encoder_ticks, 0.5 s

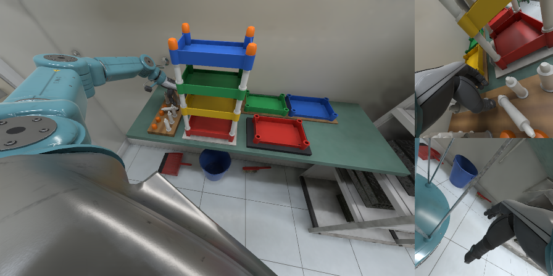R joints -6 33 -71 66 -82 -34 123, 129 -223 486, 4 -4 -100, 92 38 2, 96, tips 15 -12 123, 21 106 124, 4 106 125. L joints 78 74 -91 62 135 -51 -73, 502 521 876, 4 -3 -100, -76 64 -5, 39, tips 15 -18 124, 21 -72 125, 4 -72 125. Torso joints 297. Base. Head 38 53. Camera 131 46 1343, 47 37 -80, 62 -79 0
1979,2427,1236,2797,1115,1658,3450,96,15,-12,123,21,106,124,4,106,125,2940,2886,1011,2756,3586,1469,1213,39,15,-18,124,21,-72,125,4,-72,125,297,0,0,2048,2482,2653

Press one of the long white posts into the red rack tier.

1979,2427,1236,2797,1116,1658,3449,96,15,-12,123,21,106,124,4,106,125,3048,2926,1059,2784,3484,1349,1319,41,15,-19,124,21,-74,125,4,-74,125,297,0,0,2048,2482,2653
